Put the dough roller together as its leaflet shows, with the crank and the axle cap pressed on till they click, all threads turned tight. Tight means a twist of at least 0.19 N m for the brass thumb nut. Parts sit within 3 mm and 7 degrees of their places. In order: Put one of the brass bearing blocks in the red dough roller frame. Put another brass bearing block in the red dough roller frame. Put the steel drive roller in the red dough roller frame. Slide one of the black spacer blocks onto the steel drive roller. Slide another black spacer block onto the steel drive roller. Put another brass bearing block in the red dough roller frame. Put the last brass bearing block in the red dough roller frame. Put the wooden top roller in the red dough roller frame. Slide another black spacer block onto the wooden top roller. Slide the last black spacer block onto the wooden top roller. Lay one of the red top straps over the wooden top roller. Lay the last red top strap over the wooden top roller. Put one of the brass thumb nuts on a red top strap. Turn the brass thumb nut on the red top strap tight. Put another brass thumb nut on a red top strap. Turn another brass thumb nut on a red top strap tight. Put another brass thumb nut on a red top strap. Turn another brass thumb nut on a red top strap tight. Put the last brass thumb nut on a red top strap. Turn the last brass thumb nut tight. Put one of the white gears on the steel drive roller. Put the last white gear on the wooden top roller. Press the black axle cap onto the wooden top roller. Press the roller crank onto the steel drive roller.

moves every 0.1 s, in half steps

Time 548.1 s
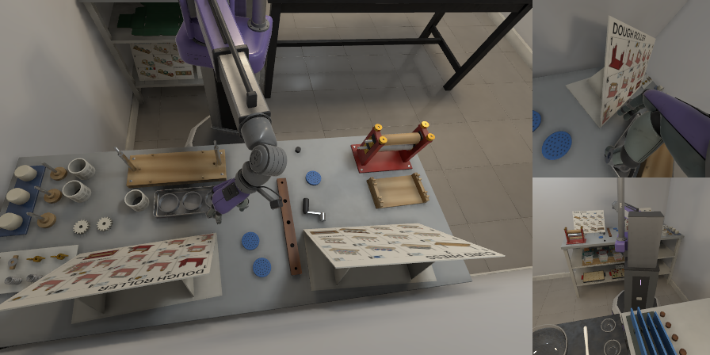C565 R476672297501600500409500459057t515512622i523584623m506584623r492532578l482532570e492623336

R368518462500522502500
R369518466500522502500
R367518472498522502500
R364518475498522502500
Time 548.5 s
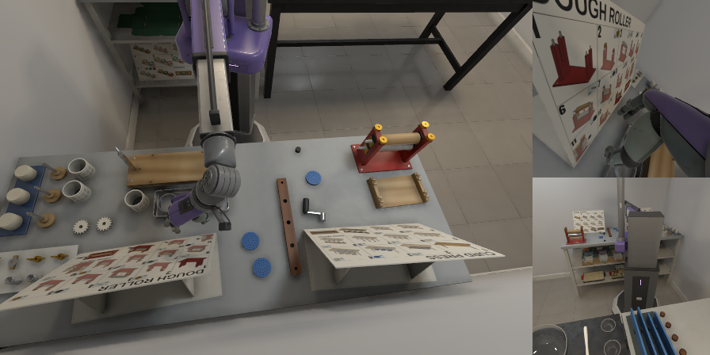C565 R448676290500600500403500474057t515512622i523584623m506584623r492532578l482532570e470626326

R366516480500520500500
R365518486500520500500
R362518491500522502500
R365518498498522502500
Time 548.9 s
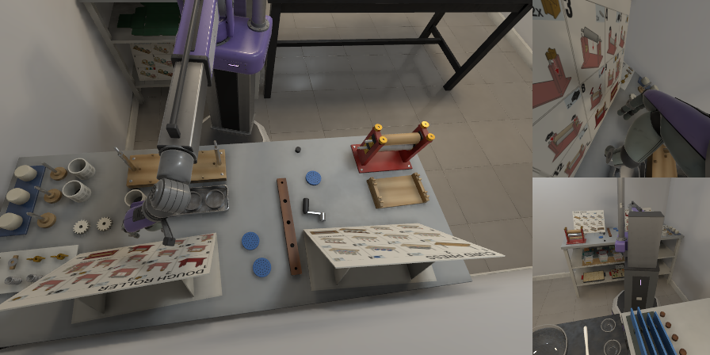C565 R420681287500600500401500489057t515512622i523584623m506584623r492532578l482532570e447630319

R364518504498520502500
R364518508500520500500
R365520512500520500500
R364520518500520502500
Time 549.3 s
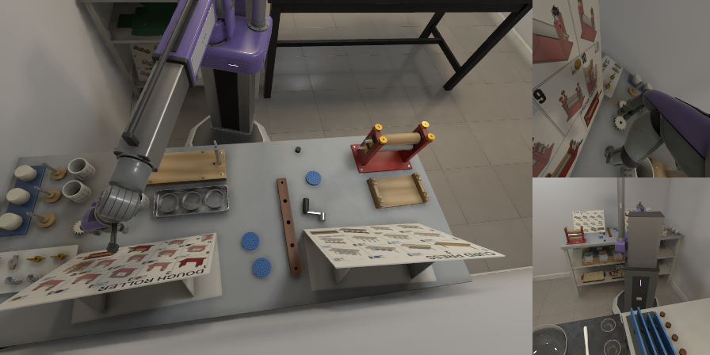C565 R391685288501600500400501504057t515512622i523584623m506584623r492532578l482532570e423634315

R372522523500520502500
R382524524500518502500
R396526524500516502500
R418528521500512500500
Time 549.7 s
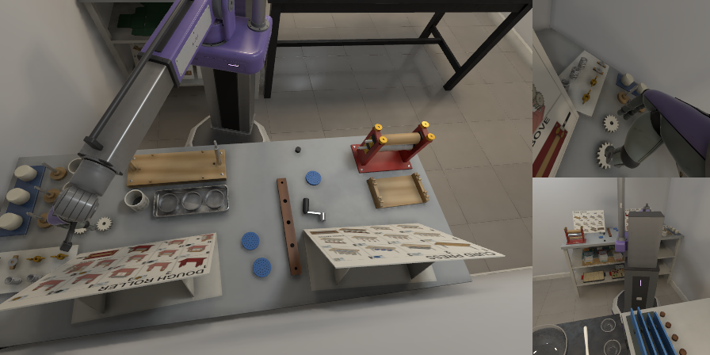C565 R366691292500600500401500517057t515512622i523584623m506584623r492532578l482532570e401639316

R441528518500508500500
R460528515500506502500
R479522509
hold
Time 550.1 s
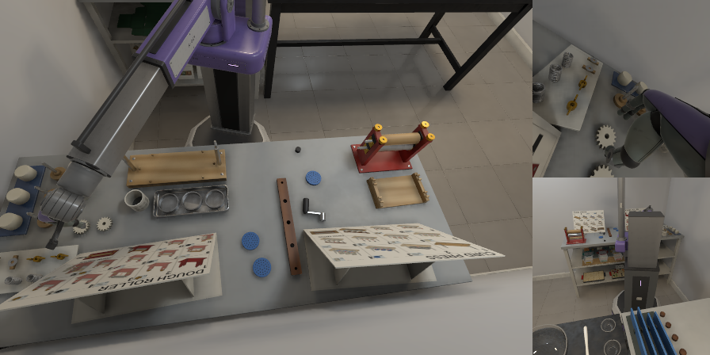C565 R357697295500600500402500522057t515512622i523584623m506584623r492532578l482532570e393644317

hold
hold
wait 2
R502498502
hold
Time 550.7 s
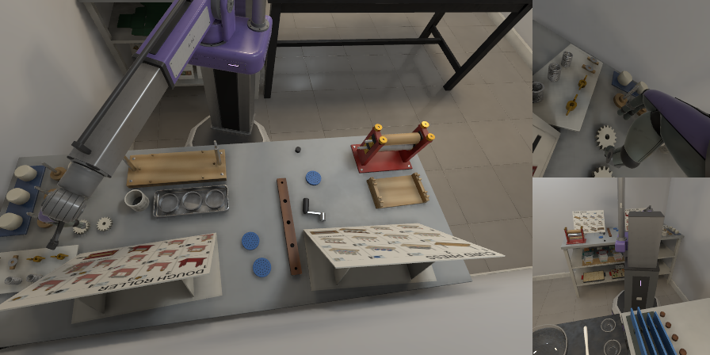C565 R357697295500600500402500522057t515512622i523584623m506584623r492532578l482532570e393644317

R502498502
hold
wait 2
R499512504498494500500t500502500m500498500
R499530506498490498500i500499500
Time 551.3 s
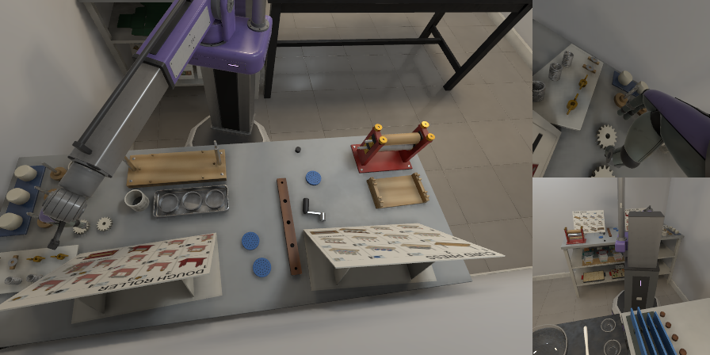C565 R357697295500600500402500521057t515512622i523584623m506584623r492532578l482532570e393645317

R499542508500490498500m500498500
R499542504500494500500
R499536504i500499500
R500524502
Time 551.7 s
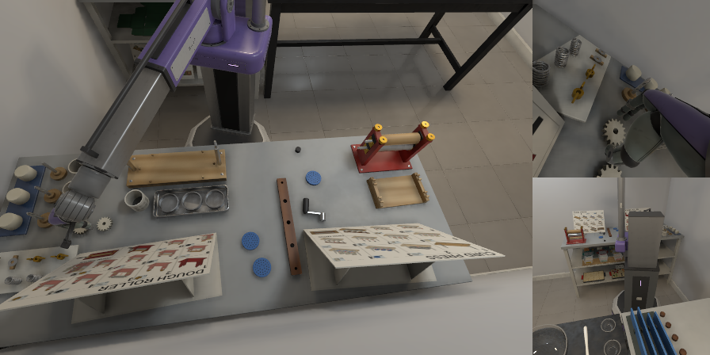C565 R357706296500600500401500516054t515513622i523583623m506582623r492532578l482532570e393653319

R500510502t500499500i500504500m500499500
Rt501506499i500501500m500496499r500499499l501500499
Rt501514498i500495500m500492499r500499496l501499497
Rt502522495i499489500m500489498r500499496l502499496
